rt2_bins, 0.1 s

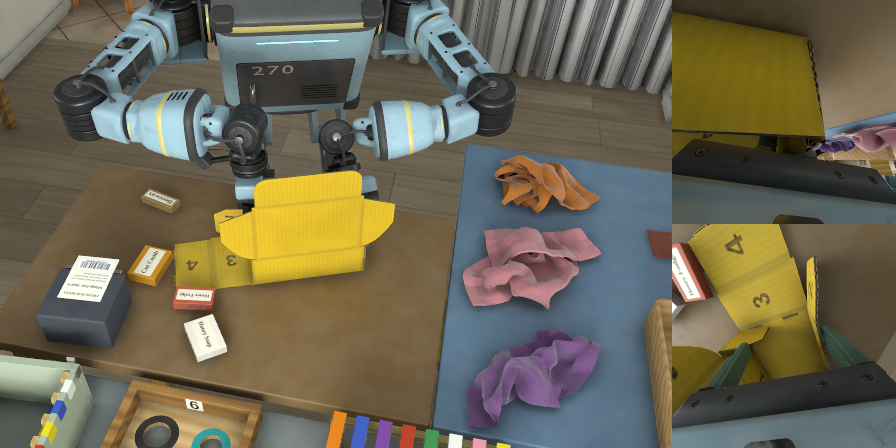R 508 -112 68, 15 2 -99, -99 8 -14, 98. L 541 86 32, 62 15 -77, -7 99 14, 15. Camera 1501 -100 1033, -71 10 -70, 12 99 2

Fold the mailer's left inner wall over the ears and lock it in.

0 128 128 128 128 128 128 29 129 128 124 128 128 128 220
